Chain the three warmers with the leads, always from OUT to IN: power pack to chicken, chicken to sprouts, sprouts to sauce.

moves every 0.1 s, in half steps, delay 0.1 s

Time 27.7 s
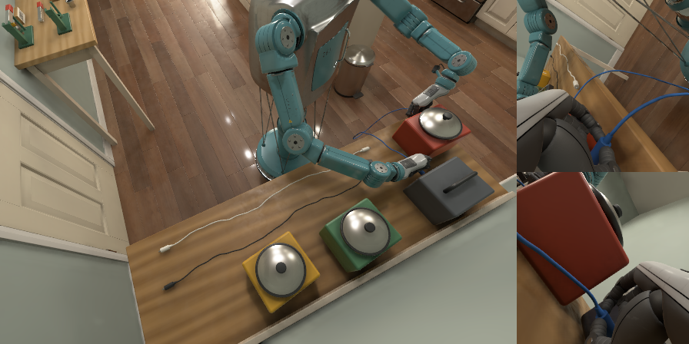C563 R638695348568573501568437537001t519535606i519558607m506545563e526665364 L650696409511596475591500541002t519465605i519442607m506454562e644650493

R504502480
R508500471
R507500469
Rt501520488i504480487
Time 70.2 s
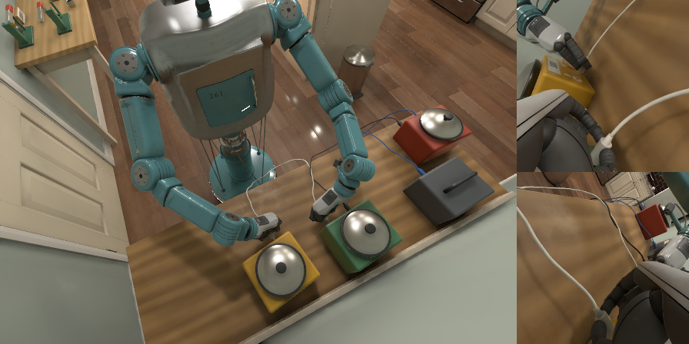C563 R502696290518595475581500559003t518534606i518558608m507545562e416648323 L546696304514596475586500550003t518466606i518442608m507455563e558652396

hold
hold
hold
hold
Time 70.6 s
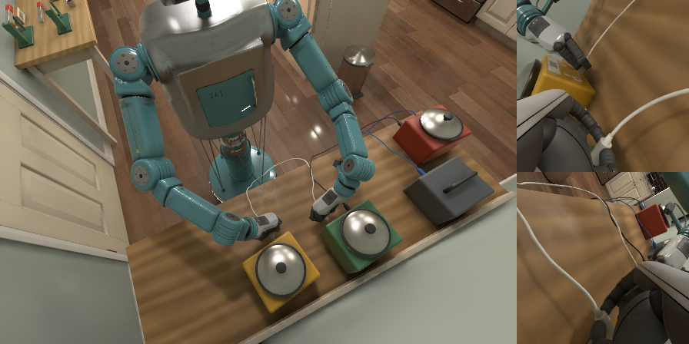C563 R502696290518595475581500559003t518533607i518558608m507545562e416648323 L547696304514596475586500550003t518466606i518442608m507455563e558652396

hold
hold
hold
hold
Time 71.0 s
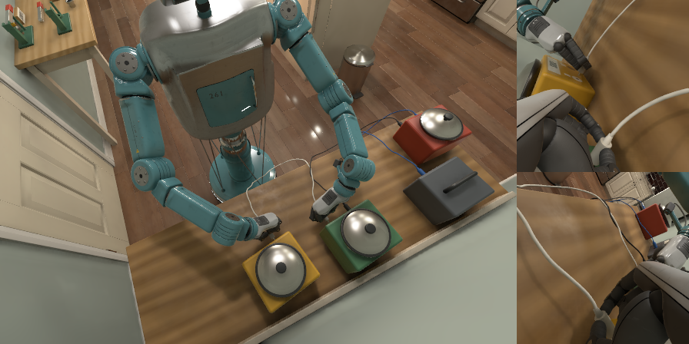C563 R502696290518595475581500559003t518533607i518558608m507545562e416648323 L547696304514596475586500550003t518466606i518442608m507455563e558652396

hold
hold
hold
hold
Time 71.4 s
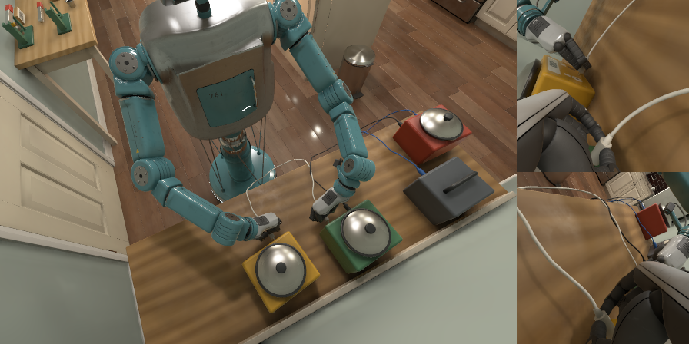C563 R502696290518595475581500559003t518533607i518558608m507545562e416648323 L547696304514596475586500550003t518466606i518442608m507455563e558652396

R504500495 L504500495500498500500
R508500491 L506498489
R509500489 L507498488
R509502489 L508500491
